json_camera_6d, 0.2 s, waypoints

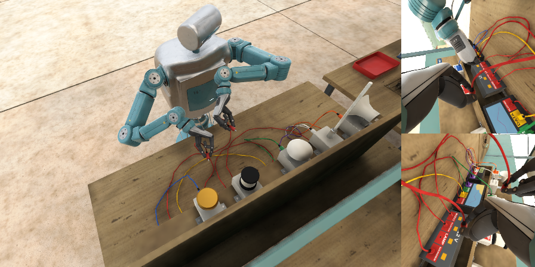R 31 93 929, 18 98 5, 98 -18 4, 3, tips 16 34 124, 17 58 125, 6 45 63. L 130 -30 907, 59 80 14, 72 -60 36, 3, tips 16 -34 124, 17 -58 126, 7 -45 63. Base. Camera 995, -7 -58 -81
{"right": {"position": [0.031, 0.093, 0.929], "rotation": [-0.053, -0.043, 0.998, 0.983, -0.179, 0.044], "gripper": 0.003, "thumb": [0.016, 0.034, 0.124], "index": [0.017, 0.058, 0.125], "middle": [0.006, 0.045, 0.063]}, "left": {"position": [0.130, -0.030, 0.907], "rotation": [-0.369, 0.107, 0.923, 0.719, -0.597, 0.356], "gripper": 0.003, "thumb": [0.016, -0.034, 0.124], "index": [0.017, -0.058, 0.126], "middle": [0.007, -0.045, 0.063]}, "base": [0.000, 0.000, 0.000]}

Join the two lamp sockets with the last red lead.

{"right": {"position": [0.046, 0.122, 0.958], "rotation": [-0.121, -0.027, 0.992, 0.957, -0.268, 0.110], "gripper": 0.000, "thumb": [0.018, 0.049, 0.119], "index": [0.019, 0.044, 0.120], "middle": [0.006, 0.044, 0.063]}, "left": {"position": [0.128, -0.005, 0.886], "rotation": [-0.323, 0.063, 0.944, 0.793, -0.527, 0.306], "gripper": 0.000, "thumb": [0.017, -0.049, 0.119], "index": [0.019, -0.042, 0.120], "middle": [0.006, -0.045, 0.063]}, "base": [0.000, 0.000, 0.000]}
